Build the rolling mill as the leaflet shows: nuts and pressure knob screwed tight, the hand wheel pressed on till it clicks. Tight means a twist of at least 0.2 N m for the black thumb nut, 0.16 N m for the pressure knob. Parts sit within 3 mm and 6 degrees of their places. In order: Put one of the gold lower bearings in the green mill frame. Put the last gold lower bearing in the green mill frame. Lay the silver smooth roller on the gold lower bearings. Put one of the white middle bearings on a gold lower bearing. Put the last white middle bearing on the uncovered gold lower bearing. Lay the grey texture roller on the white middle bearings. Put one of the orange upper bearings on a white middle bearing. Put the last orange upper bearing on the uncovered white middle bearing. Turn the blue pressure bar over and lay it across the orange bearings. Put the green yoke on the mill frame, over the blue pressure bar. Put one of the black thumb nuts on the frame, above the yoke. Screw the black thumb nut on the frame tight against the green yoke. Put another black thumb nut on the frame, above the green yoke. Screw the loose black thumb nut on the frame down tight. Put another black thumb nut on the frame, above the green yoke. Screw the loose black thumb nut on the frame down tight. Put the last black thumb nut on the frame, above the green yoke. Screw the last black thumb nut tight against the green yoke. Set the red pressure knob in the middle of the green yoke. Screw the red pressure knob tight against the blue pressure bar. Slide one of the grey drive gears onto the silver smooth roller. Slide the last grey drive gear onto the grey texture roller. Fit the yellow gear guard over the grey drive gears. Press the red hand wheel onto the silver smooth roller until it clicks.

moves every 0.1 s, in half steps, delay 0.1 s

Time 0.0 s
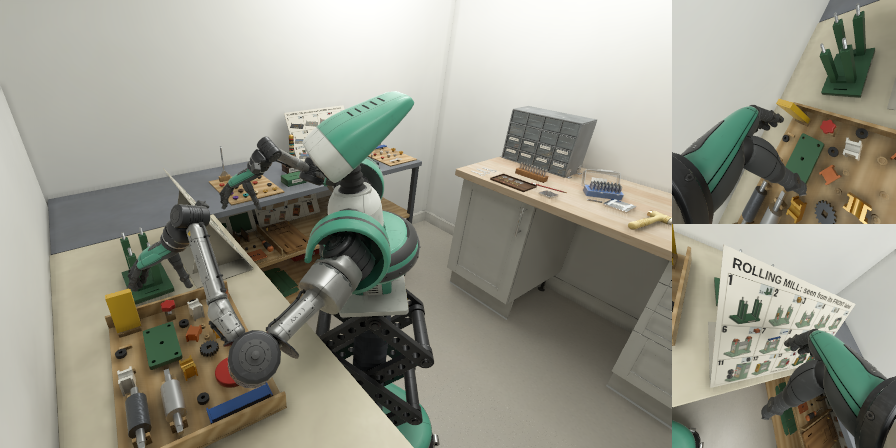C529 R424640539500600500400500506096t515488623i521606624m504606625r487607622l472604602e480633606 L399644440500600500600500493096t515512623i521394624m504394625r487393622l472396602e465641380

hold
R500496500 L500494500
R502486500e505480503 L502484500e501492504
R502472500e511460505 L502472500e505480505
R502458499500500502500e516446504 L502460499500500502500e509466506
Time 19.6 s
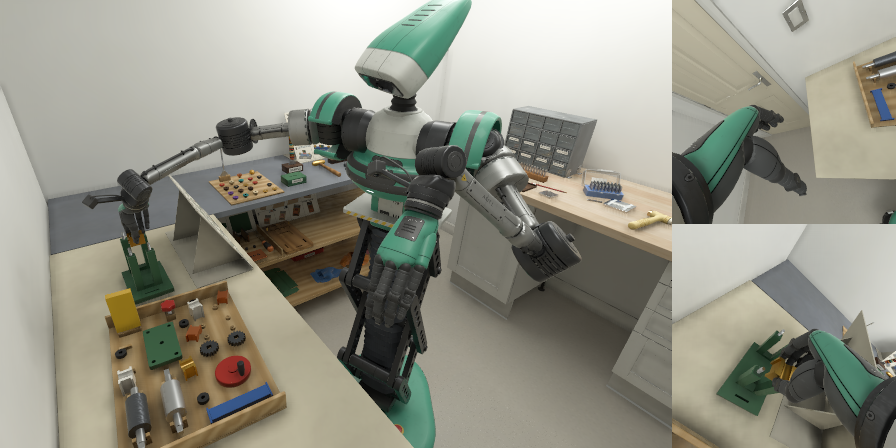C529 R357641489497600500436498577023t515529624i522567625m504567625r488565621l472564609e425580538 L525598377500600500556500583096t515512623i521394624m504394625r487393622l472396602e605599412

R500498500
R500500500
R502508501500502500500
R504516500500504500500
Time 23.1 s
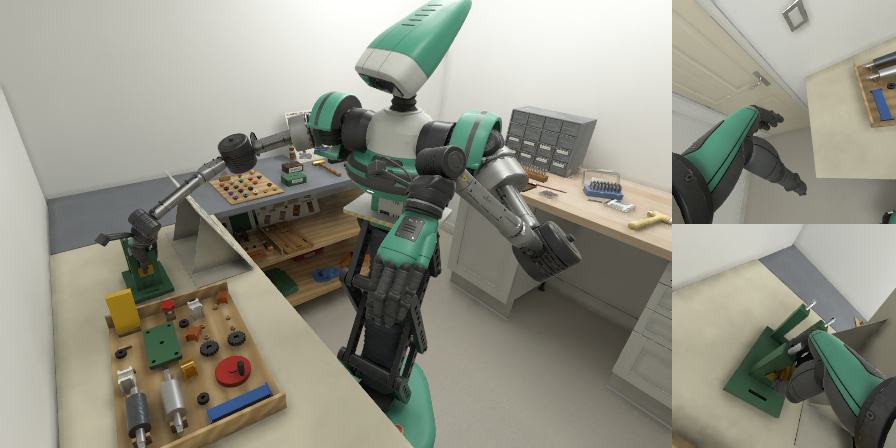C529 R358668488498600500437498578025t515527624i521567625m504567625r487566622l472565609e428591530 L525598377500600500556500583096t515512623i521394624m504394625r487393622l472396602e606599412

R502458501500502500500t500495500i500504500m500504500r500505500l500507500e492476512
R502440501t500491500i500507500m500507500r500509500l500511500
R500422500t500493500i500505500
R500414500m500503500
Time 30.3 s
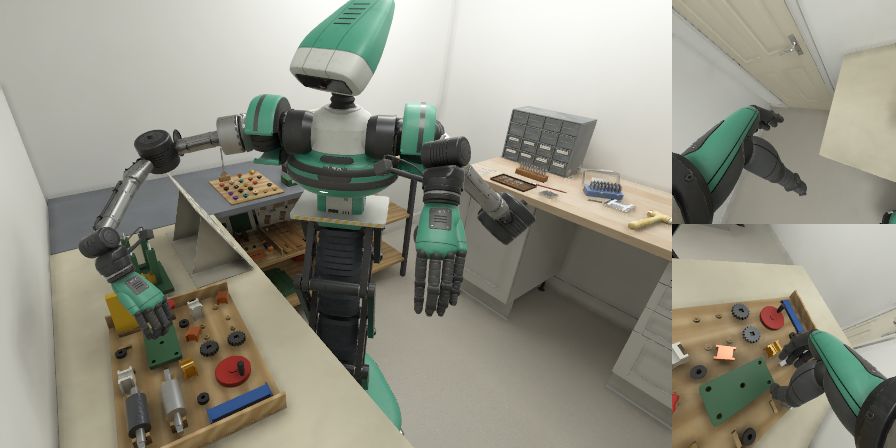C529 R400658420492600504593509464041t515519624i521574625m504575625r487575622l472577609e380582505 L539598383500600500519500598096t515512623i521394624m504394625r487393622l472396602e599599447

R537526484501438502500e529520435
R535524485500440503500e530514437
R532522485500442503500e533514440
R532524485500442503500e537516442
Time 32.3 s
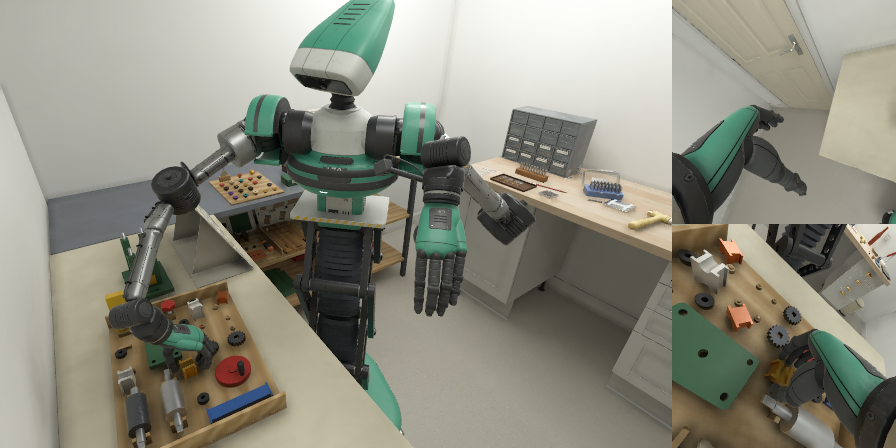C529 R417682412490599493579512560041t515519624i521574625m504575625r487575622l472577609e402597473 L539598383500600500519500598096t515512623i521394624m504394625r487393622l472396602e599599447

hold
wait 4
R500500500
hold
R498500501
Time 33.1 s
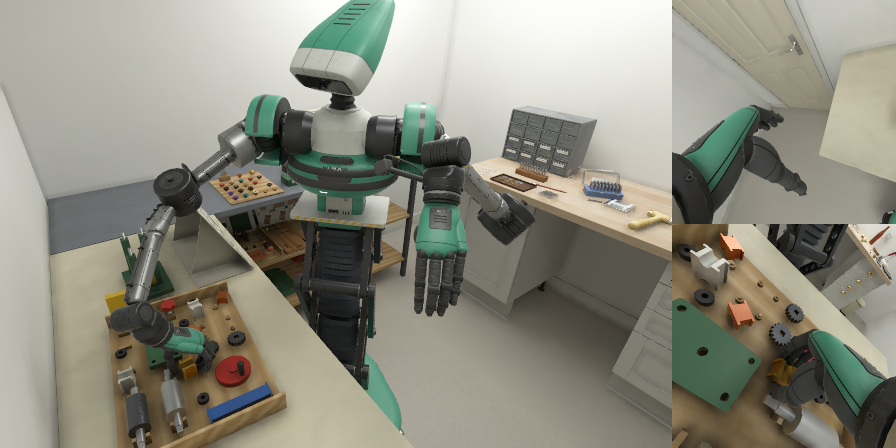C529 R417684412490599493579512560041t515519624i521574625m504575625r487575622l472577609e403598472 L539598383500600500519500598096t515512623i521394624m504394625r487393622l472396602e599599447

hold
hold
Rt500503500i500497500m500497500r500497500l500497500
Rt500508500i500492500m500492500r500492500l500492500
Rt500512500i500488500m500488500r500488500l500488500
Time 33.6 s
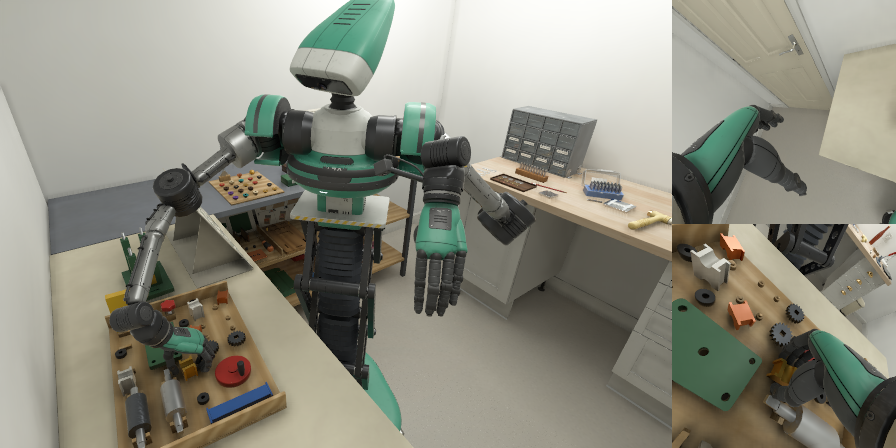C529 R416684412490599493579512560038t515520624i521573625m504573625r487574622l472575609e403598472 L539598383500600500519500598096t515512623i521394624m504394625r487393622l472396602e599599447

Rt500510500i500493500m500490500r500490500l500493500
Rt501507498i499496499m500499499r500496500l501496500
Rt502521493i499491496m500498497r500497499
Rt504533486i499485494m500494496r500497499
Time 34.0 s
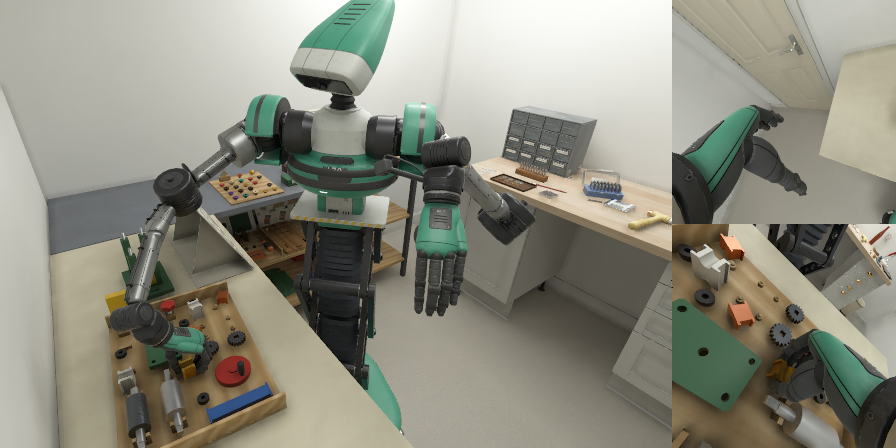C529 R416684412490599493579512560026t515526624i521566626m504566625r487564622l472566609e403598472 L539598383500600500519500598096t515512623i521394624m504394625r487393622l472396602e599599447

Ri499483494r501495498
Rt502531487i499480493m501490497l500498500
Rt501530488
R500498500
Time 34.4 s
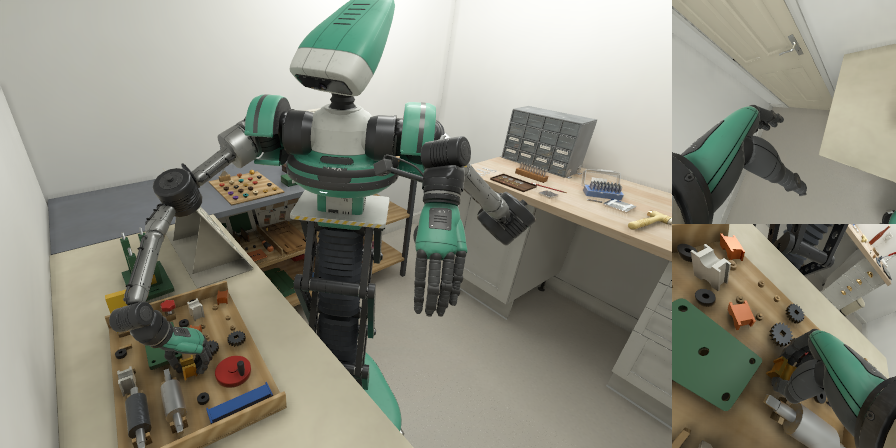C529 R416684412490599493579512560023t517529623i520568625m504566625r488564622l473564609e403598472 L539598383500600500519500598096t515512623i521394624m504394625r487393622l472396602e599599447

R500490500r500496499
R500480500
R502456499
R502440499
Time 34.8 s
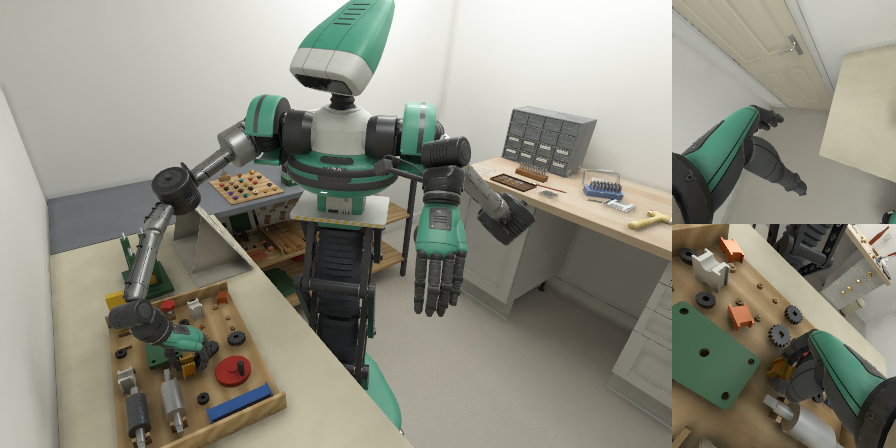C529 R416681412490599493579512560023t517529624i520567625m504566625r487564622l473564609e402597473 L539598383500600500519500598096t515512623i521394624m504394625r487393622l472396602e599599447

R500452500
Re493486501
R500496500t500530488i500480494r501495499
hold
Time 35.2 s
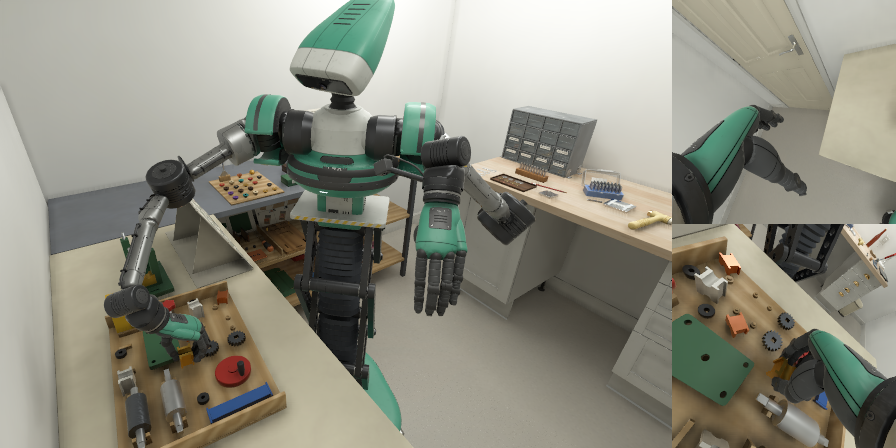C529 R416674412490599493579512560023t517529624i520567625m504566625r487564622l473564609e399593475 L539598383500600500519500598096t515512623i521394624m504394625r487393622l472396602e599599447

hold
hold
R481468527500516500500t499530487m500491497r501494498
R461436555499530498500
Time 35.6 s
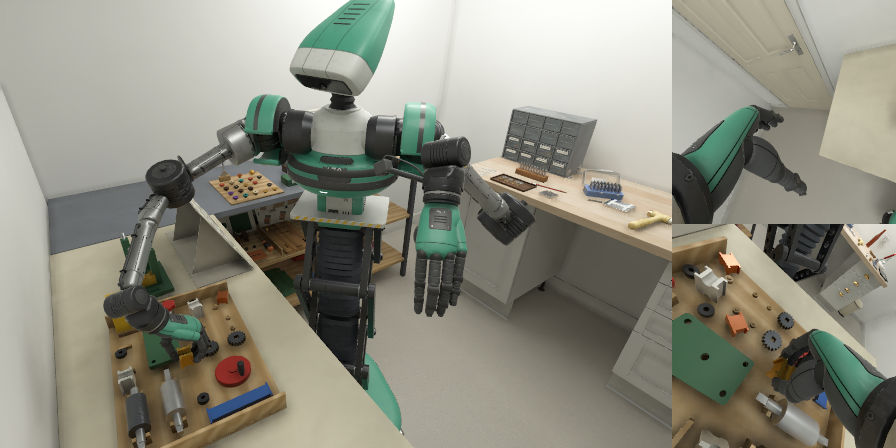C529 R416673413490599493580512559023t516529624i521567625m504566625r487564622l473564609e399593474 L539598383500600500519500598096t515512623i521394624m504394625r487393622l472396602e599599447

R447420570499534498500
R450422570500534497500
R451422569502536499500
R453424568502536499500
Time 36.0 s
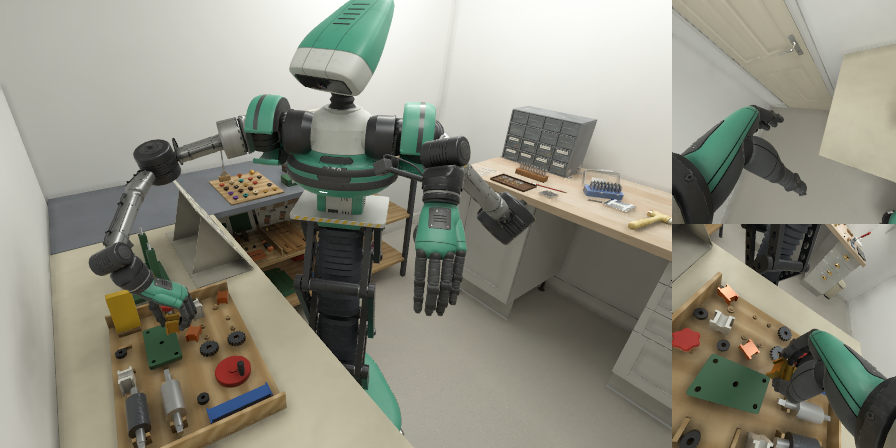C529 R406658427489599495592512538023t515529624i521567625m504566625r488564622l473564609e385585492 L538598383500600500519500598096t515512623i521394624m504394625r487393622l472396602e599599447

R450428570502536499500
R447434573502536499500
R443448578502534499500
R443462581502534499500
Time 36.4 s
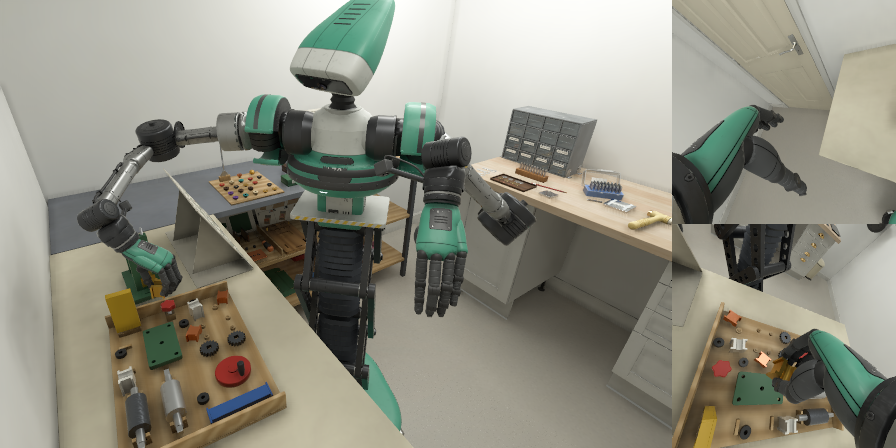C529 R395644441489599498599511513023t515529623i521567625m504566625r488564622l473564609e378577514 L539598383500600500519500598096t515512623i521394624m504394625r487393622l472396602e599599447

R440478584503534497500
R437490586502534499500
R436498588500534497500
R437498589500534497500e520480584
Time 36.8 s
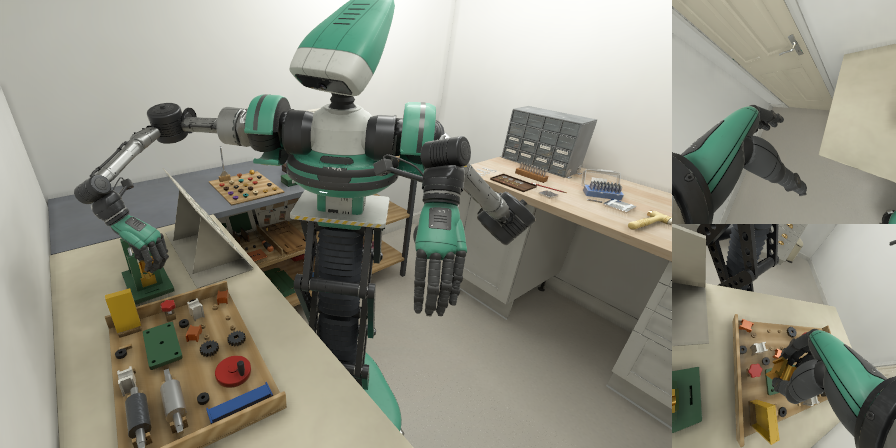C529 R382640459490599502599510488023t515529623i521567625m504566625r488564622l473564609e378570533 L539598383500600500519500598096t515512623i521394624m504394625r487393622l472396602e599599447

R437498589502532499500e524484577
R439498588500532500500t499530488r500494498e525480566
R437500589500534500500e527476559
R436496588500534500500e527480553
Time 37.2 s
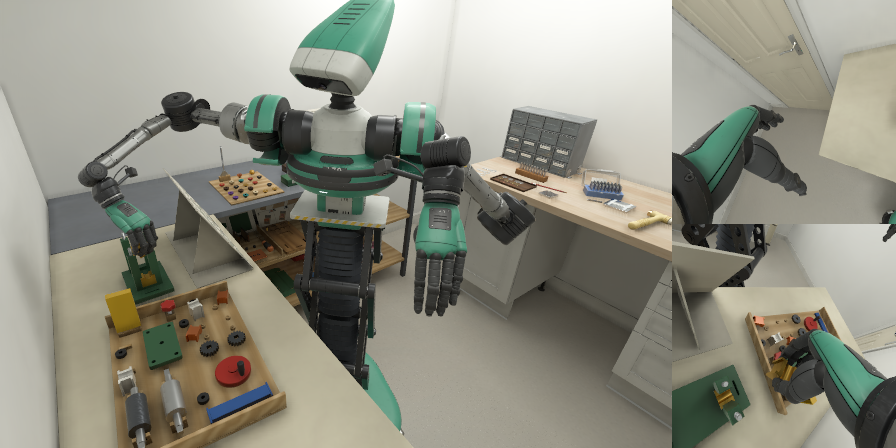C529 R369641478492600504593509465023t515529624i521567625m504566625r487565622l473564609e383565550 L539598383500600500519500598096t515512623i521394624m504394625r487393622l472396602e599599447

R433496590502534499500e528490550
R432498593502534499500e527490543
R432498593500534500500
R436502590500534500500
